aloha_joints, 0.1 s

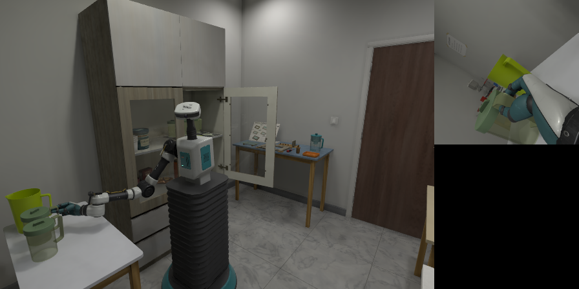R joints 34 15 72 111 43 -10, 699 -432 928, 98 -17 9, -17 -98 0, 9, tips 15 31 125, 23 51 124, 7 59 126, -10 40 59, -21 40 54. Torso joints 299. Base. Camera 1057 987 1558, -78 -59 -23, -60 80 -1
[0.585, 0.265, 1.259, 1.933, 0.745, -0.182, 0.10, 0.015, 0.031, 0.125, 0.023, 0.051, 0.124, 0.007, 0.059, 0.126, -0.010, 0.040, 0.059, -0.021, 0.040, 0.054, 0.299, 0.000, 0.000, 0.000]

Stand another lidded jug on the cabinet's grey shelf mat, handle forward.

[0.577, 0.284, 1.331, 2.013, 0.766, -0.267, 0.00, 0.017, 0.050, 0.119, 0.022, 0.048, 0.123, 0.006, 0.049, 0.122, -0.010, 0.041, 0.057, -0.021, 0.040, 0.052, 0.299, 0.000, 0.000, 0.000]
